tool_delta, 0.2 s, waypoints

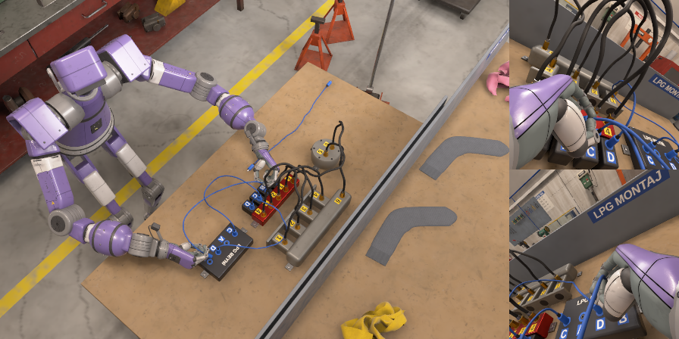R -198 1531 687, 74 42 52, 58 0 -82, 0, tips 14 53 94, 20 44 106, 7 46 63, -10 44 56. L -14 1550 935, -37 42 -83, -92 -1 40, 0, tips 15 -40 103, 19 -54 108, 7 -45 63, -10 -43 56. Base. Camera 1639, -2 84 55, 100 3 0

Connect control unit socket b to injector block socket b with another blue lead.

R494449462497492502500t506506502i504487486m500498500r500499500 L509553473502492499500t506482488i504520485m500501501r500500500 B500500500
